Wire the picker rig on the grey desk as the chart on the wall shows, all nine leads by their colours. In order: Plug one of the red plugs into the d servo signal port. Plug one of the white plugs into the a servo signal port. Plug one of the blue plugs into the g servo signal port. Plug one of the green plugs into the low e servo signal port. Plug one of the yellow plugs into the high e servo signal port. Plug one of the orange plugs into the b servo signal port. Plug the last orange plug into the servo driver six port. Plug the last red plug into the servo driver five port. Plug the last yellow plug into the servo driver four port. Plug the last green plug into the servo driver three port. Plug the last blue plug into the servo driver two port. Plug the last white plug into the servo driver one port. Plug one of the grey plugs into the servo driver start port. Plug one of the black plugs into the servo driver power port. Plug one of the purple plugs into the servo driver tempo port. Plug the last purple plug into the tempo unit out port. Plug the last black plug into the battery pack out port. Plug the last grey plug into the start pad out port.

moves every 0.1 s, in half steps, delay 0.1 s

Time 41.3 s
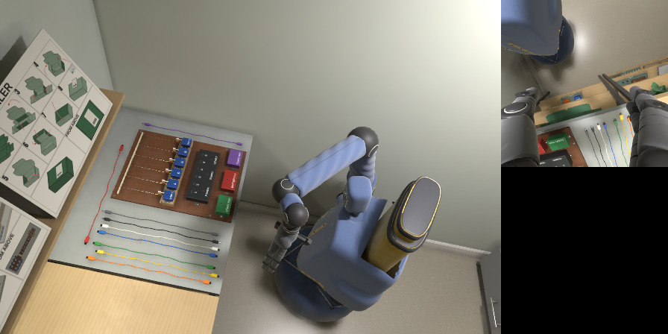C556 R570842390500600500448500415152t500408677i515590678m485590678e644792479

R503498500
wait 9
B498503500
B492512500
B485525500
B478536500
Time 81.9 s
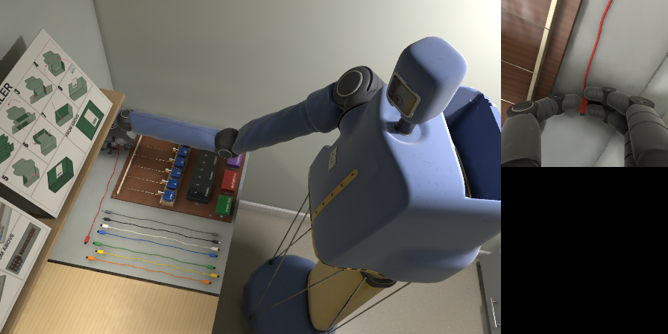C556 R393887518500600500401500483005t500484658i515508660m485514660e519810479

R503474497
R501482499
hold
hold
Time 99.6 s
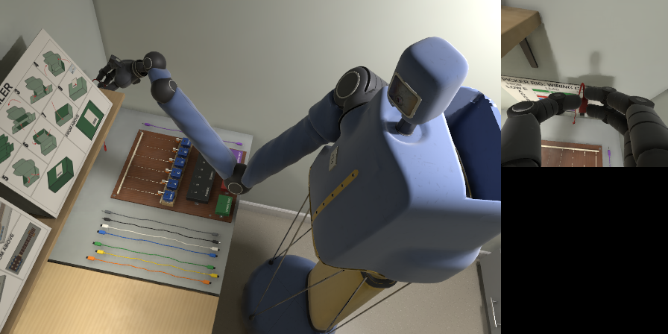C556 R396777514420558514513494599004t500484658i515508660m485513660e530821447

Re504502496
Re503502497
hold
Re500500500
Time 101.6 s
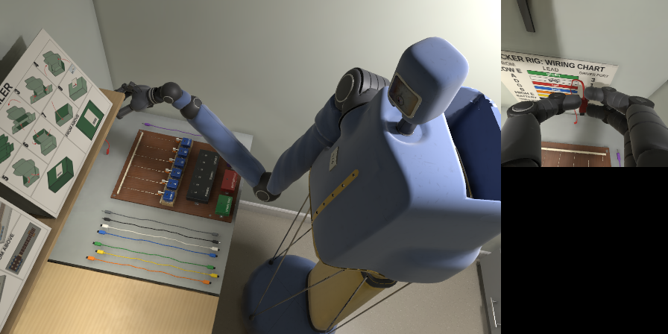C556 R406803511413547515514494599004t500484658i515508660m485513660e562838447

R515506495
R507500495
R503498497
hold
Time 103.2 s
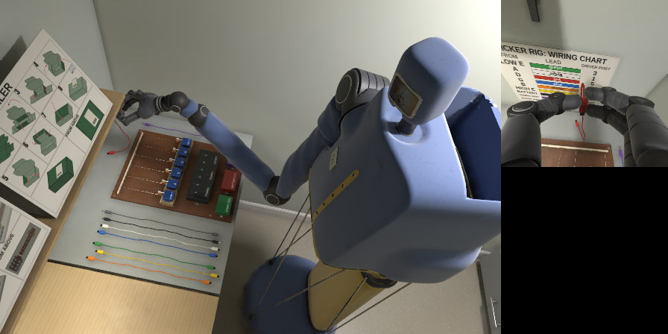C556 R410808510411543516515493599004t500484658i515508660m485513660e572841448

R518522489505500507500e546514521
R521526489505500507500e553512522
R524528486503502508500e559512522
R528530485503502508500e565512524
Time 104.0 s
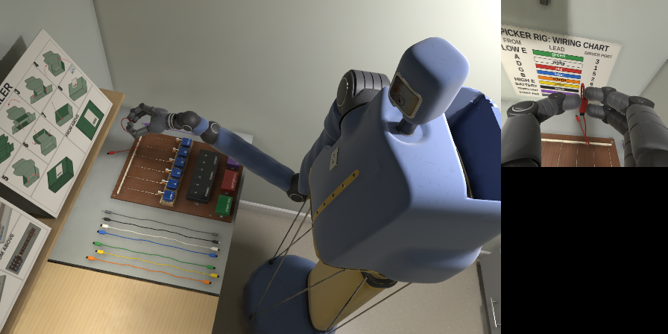C556 R419821505407532520517490598004t500484658i515508660m485513660e600846458

R547540475505500510500e582502532
R550540475506500508500e585498532
R554542474506500508500e585494532
R558542472505500510500e585492532
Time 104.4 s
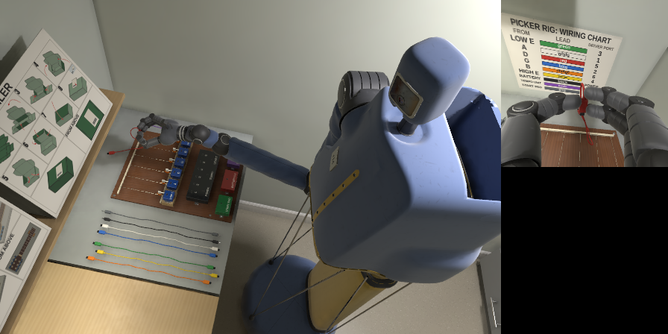C556 R429830500406526521518487598004t500484658i515508660m485513660e618845464

R561542472505500510500e585490532
R564538472505500510500e583486531
R567536472505500510500e582482532
R568536470506498508500e580480531
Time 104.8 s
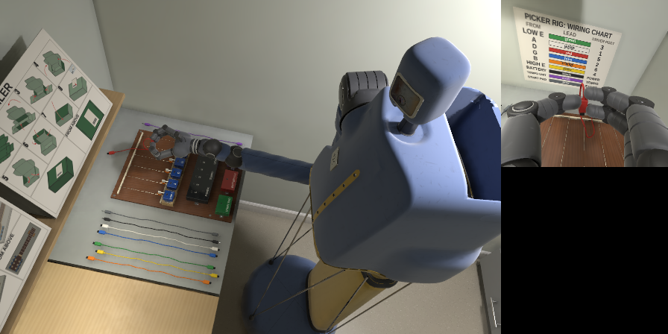C556 R440838496404520522519486597004t500484658i515508660m485513660e632843468

R570534472506498508500e576478530
R570532472505498507500e572478528
R570528472505500507500e568476527
R567524475503500506500e563476526
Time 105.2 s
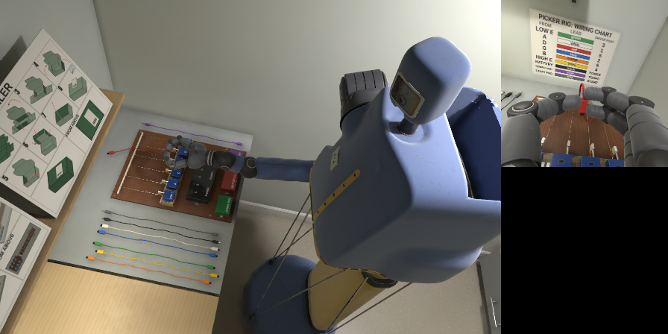C556 R457847489403514521519483597004t500484658i515508660m485513660e652838475

R564522475503498506500e559474522
R561520478503498506500e553476522
R557516479503500506500e549476521
R553514481503500506500e543478518
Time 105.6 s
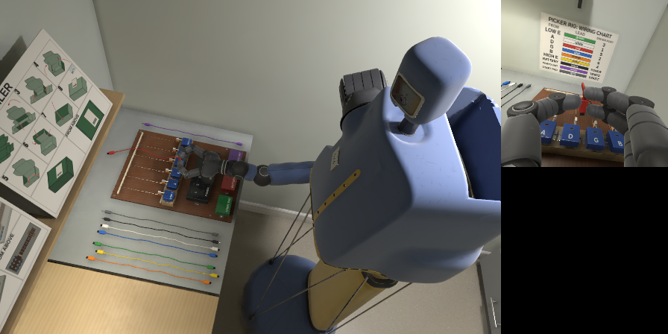C556 R470851485403510521519482597004t500484658i515508660m485513660e664833480

R545512484e537480515
R538510486502498504500e530484514
R532506489e525486512
R525504491e519488509
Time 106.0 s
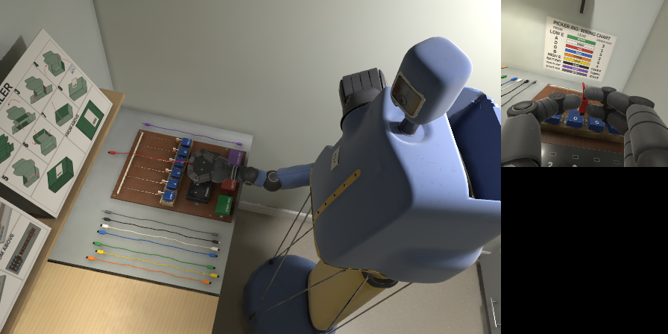C556 R479854482402507520518481596004t500484658i515508660m485513660e671829482

R517502491e512492505
R510500495
R503498497501500501500
hold
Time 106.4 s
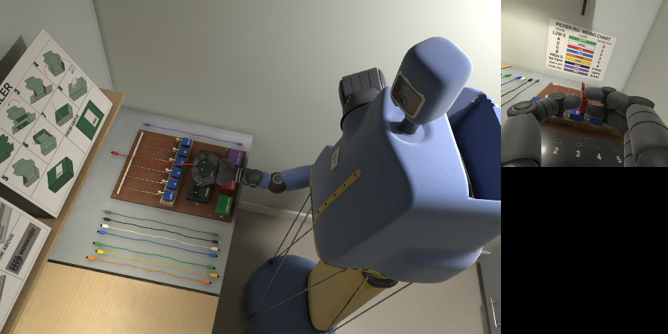C556 R483855481402506520518481596004t500484658i515508660m485513660e673828483

hold
hold
R501498499
hold
R499500499
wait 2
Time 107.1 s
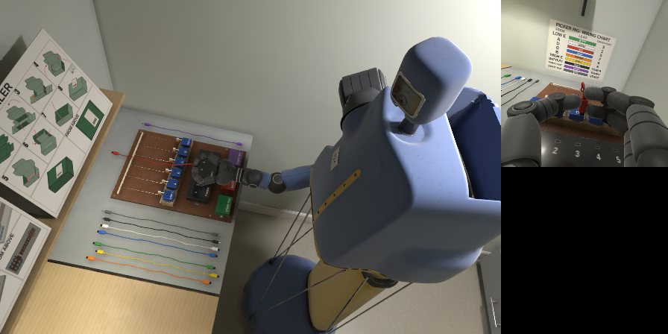C556 R482855481402506520518481596004t500484658i515508660m485513660e672828483

R501498499
hold
hold
R487508499
R469524501
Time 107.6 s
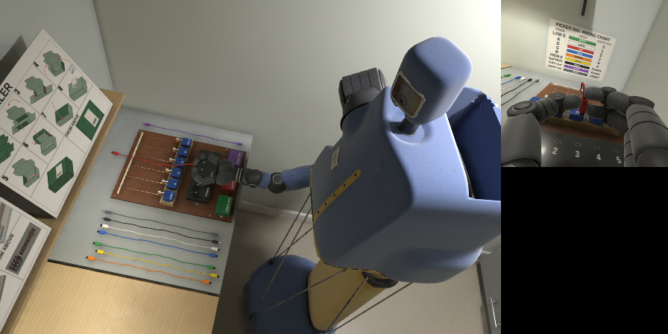C556 R481856481402506520518481596004t500484658i515508660m485513660e671828482

R449530505
R435530508
R435522508
R444512505500500497500
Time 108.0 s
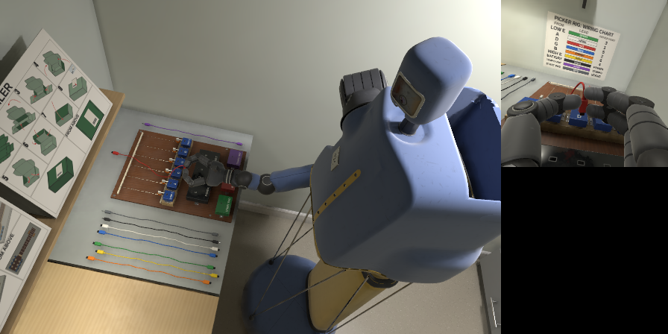C556 R471861482402505520519481596004t500484658i515508660m485513660e663833482

R462502503e462512509
R476496502e475508509
R490498502e488504508
Re494500503
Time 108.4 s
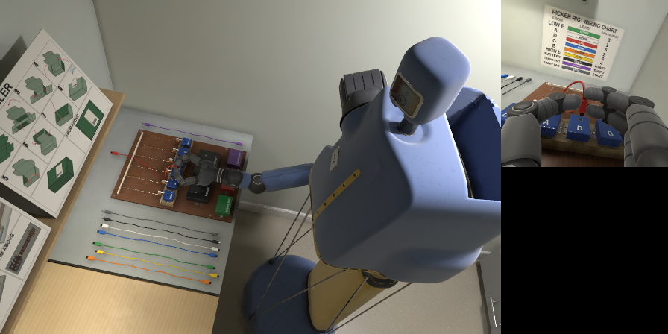C556 R463863484402506520518481596004t500484658i515508660m485513660e653836482

hold
R501496496
hold
hold
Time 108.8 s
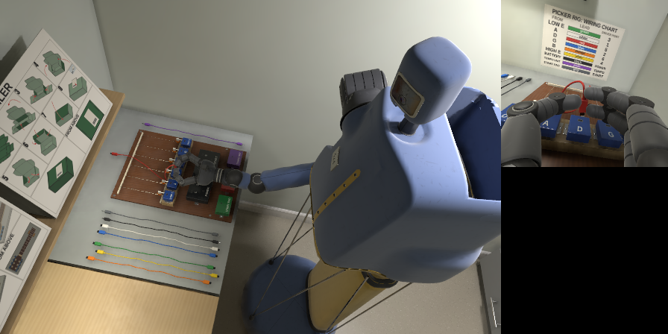C556 R462863483402507520518481596004t500484658i515508660m485513660e653836482

hold
R501498499
R503502500
R503506500
R504508498
R504506498
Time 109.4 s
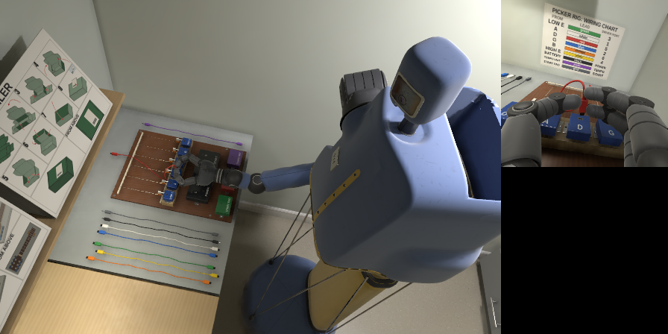C556 R463864484402507520518481596004t500484658i515508660m485513660e653836482

R504506498
R503506500
R503506500
R501504499
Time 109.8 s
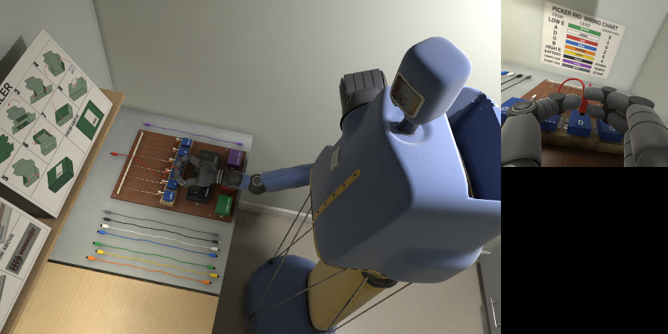C556 R463866484402507520518481596004t500484658i515508660m485513660e653836482

R501504499
R501502499
R501502499
R501504499
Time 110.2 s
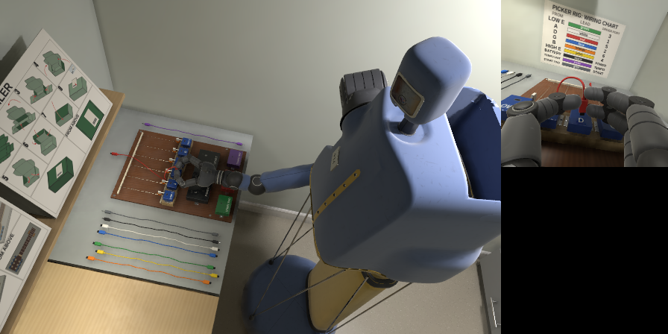C556 R463867484402507520518481596004t500484658i515508660m485513660e653836482

R501504499
R503502497
R501498499
R501496499
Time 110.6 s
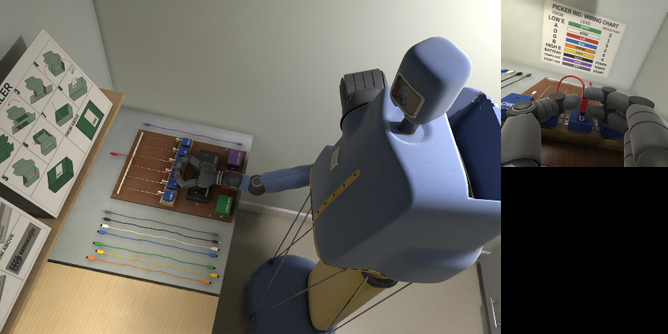C556 R463868484402507520518481596005t500484658i515508660m485514660e653836481

hold
hold
hold
hold
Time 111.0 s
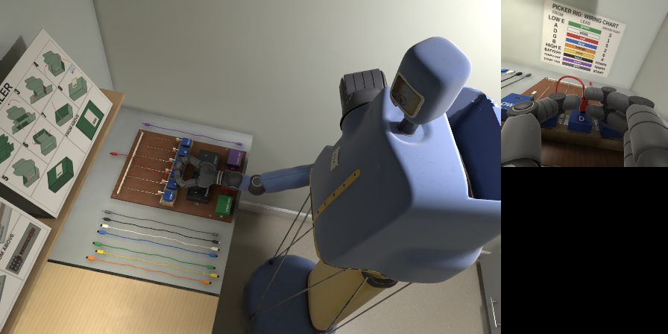C556 R463868484402507520518481596004t500484658i515508660m485513660e653836481

hold
R501498499
R499498499t500507497i500494497m500494498
R496498499
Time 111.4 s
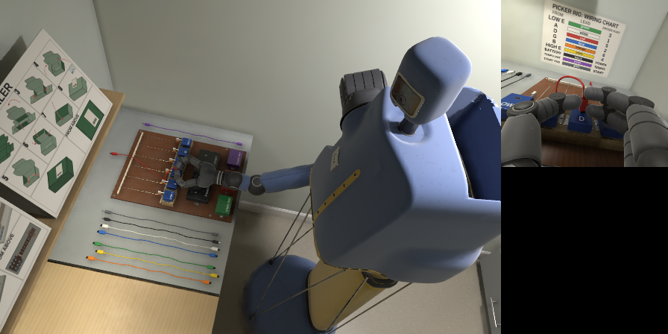C556 R463868484402507520518481596004t500484658i515508660m485513660e653836481

R492498500
R490498502t500508496m500493497
R493500502
R494500500
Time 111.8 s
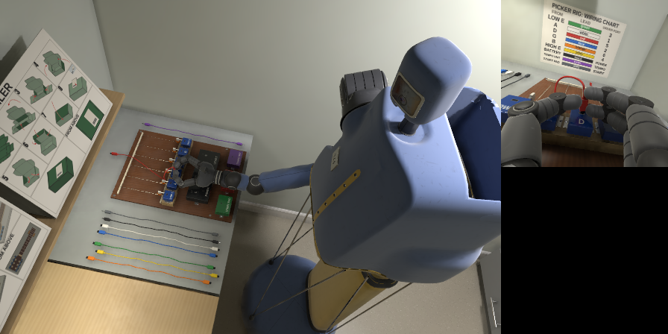C556 R462868484402507520518481596004t500485658i515508661m485513660e652837481

R494500500
R493500502
hold
R493500502
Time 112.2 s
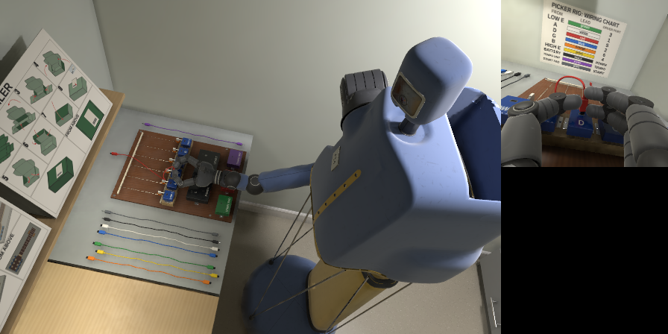C556 R461868485402507520518481596003t500485658i515508661m485513660e651837481

R494500500
R498500496
R501500493
hold
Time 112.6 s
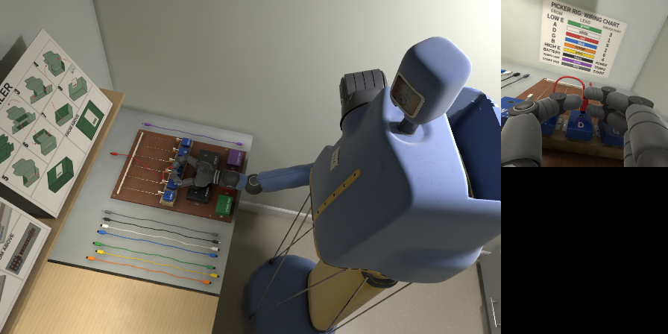C556 R460868484402507520518481596003t500485658i515508661m485513660e650837481

R503502494
hold
R504504498
Ri500492495
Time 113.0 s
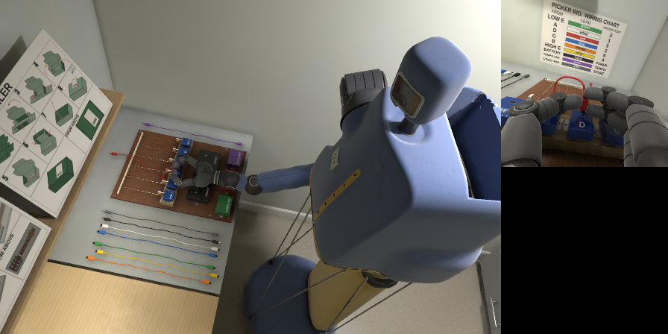C556 R460868484402506520518481596003t500485658i515508661m485514661e650837481

R503506500
hold
hold
hold
